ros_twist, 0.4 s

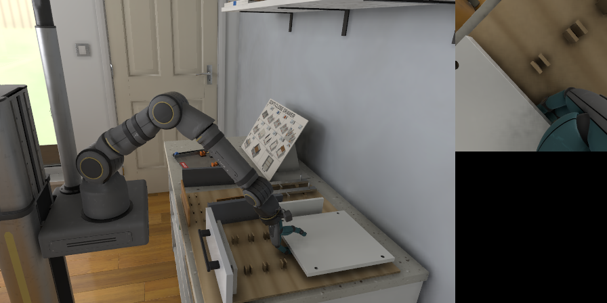R 593 -209 44, 91 0 -41, -41 0 -91, 40, tips 12 11 105, 18 66 105, 3 61 105. Base. Camera 201 -898 627, 23 90 -37, 97 -24 2

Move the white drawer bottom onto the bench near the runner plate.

twist: {linear: {x: 0.002, y: 0.001, z: -0.001}, angular: {x: 0.00, y: 0.00, z: 0.00}}
gripper: {position: 0.040}
thumb: {thumb_x: 0.000, thumb_y: 0.000, thumb_z: 0.000}
index: {index_x: 0.000, index_y: 0.000, index_z: 0.000}
middle: {middle_x: 0.000, middle_y: 0.000, middle_z: 0.000}
cmd_vel: {linear: {x: 0.000, y: 0.000}, angular: {z: 0.000}}
